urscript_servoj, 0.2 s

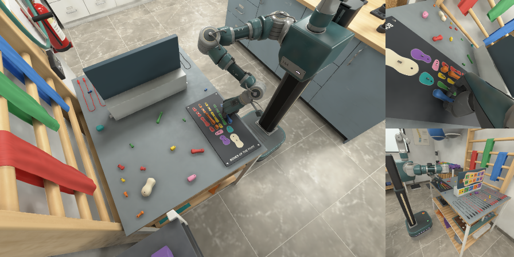R joints 90 23 -114 126 50 -101 125, 416 -43 827, -4 -15 -99, 93 -36 1, 2, tips 14 34 124, 16 59 125, 7 44 67, -10 41 60, -22 40 54. Torso joints 639. Base. Camera 878 309 1692, -26 -41 -88, -82 58 -2
servoj([1.5715, 0.4068, -1.9879, 2.1982, 0.8764, -1.7579, 2.1893])
rq_move(249)
set_thumb([0.014, 0.034, 0.124])
set_index([0.016, 0.059, 0.125])
set_middle([0.007, 0.044, 0.067])
set_ring([-0.010, 0.041, 0.060])
set_little([-0.022, 0.040, 0.054])
set_torso([0.639])
set_base([0.000, 0.000, 0.0000])

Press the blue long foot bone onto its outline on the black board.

servoj([1.5705, 0.4067, -1.9888, 2.1975, 0.8757, -1.7576, 2.1894])
rq_move(240)
set_thumb([0.014, 0.033, 0.124])
set_index([0.016, 0.061, 0.125])
set_ring([-0.010, 0.042, 0.059])
set_little([-0.021, 0.041, 0.053])
